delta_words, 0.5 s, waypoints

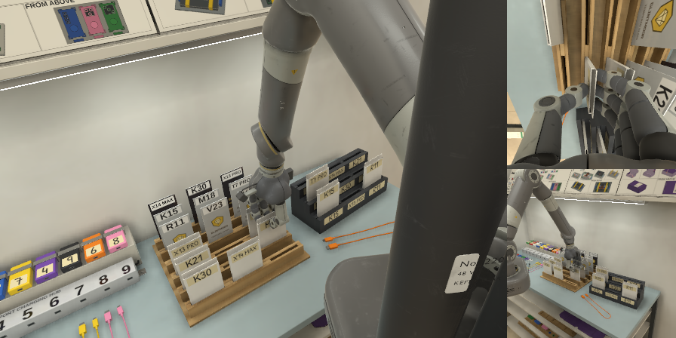R -18 601 698, -9 99 14, -51 -17 84, 4, tips 0 -16 176, 30 11 178, 0 11 178, -30 11 178. Camera 735, -6 53 85, 99 11 0

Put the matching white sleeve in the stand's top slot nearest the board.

R up 23 close 4t500524488i500490495m500487495r500488494
